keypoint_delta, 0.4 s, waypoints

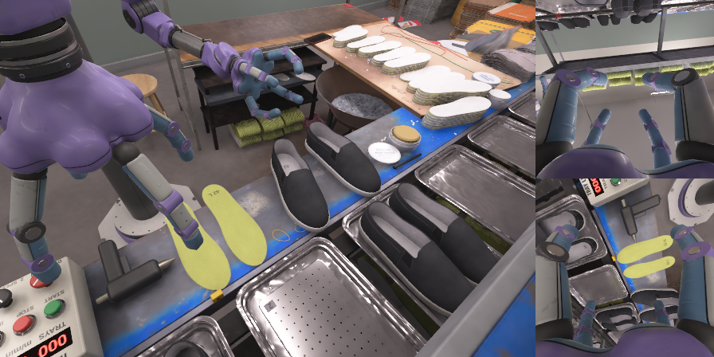R -181 279 214, 0 100 0, 50 0 86, 195, tips 0 -110 179, 109 0 179, 0 109 179, -109 0 179. L 47 330 591, 64 -7 -77, 61 65 45, 90, tips 0 55 179, 54 0 179, 0 -54 179, -55 0 179. Camera 564, 1 74 67, 100 -1 0

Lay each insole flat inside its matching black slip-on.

R500500500 L447555495471478458425551474t500500500i501500500m500499500r500500500
